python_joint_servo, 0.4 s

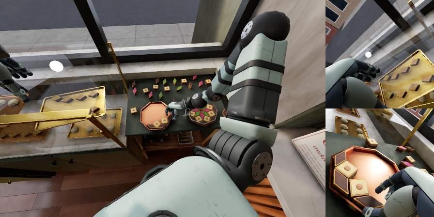R joints 134 38 -21 134 -34 11 -60, 360 -226 34, -12 34 -93, 94 33 0, 18, tips 13 18 104, 12 61 105, 6 36 62, -9 34 55. L joints 163 30 54 105 66 -26 -19, 471 166 393, 0 0 -100, -100 0 0, 81, tips 13 10 103, 18 -89 104, 3 -89 105, -11 -90 102. Torso joints 837. Base. Head -30 58. Camera 114 -35 616, 46 -26 -85, -50 -87 0
right.servo_j([2.341, 0.658, -0.359, 2.333, -0.592, 0.185, -1.051])
right.gripper.move(0.018)
right.move_thumb(0.013, 0.018, 0.104)
right.move_index(0.012, 0.061, 0.105)
right.move_middle(0.006, 0.036, 0.062)
right.move_ring(-0.009, 0.034, 0.055)
left.servo_j([2.848, 0.516, 0.939, 1.827, 1.155, -0.449, -0.339])
left.gripper.move(0.081)
left.move_thumb(0.013, 0.010, 0.103)
left.move_index(0.018, -0.089, 0.104)
left.move_middle(0.003, -0.089, 0.105)
left.move_ring(-0.011, -0.090, 0.102)
torso.move(0.837)
base.move(0.000, 0.000, 0.000)
head.move(-0.522, 1.014)

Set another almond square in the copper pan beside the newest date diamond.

right.servo_j([2.431, 0.574, -0.408, 2.190, -0.557, 0.003, -1.061])
right.gripper.move(0.028)
right.move_thumb(0.013, 0.011, 0.104)
right.move_index(0.012, 0.068, 0.105)
left.servo_j([2.846, 0.514, 0.939, 1.825, 1.154, -0.449, -0.340])
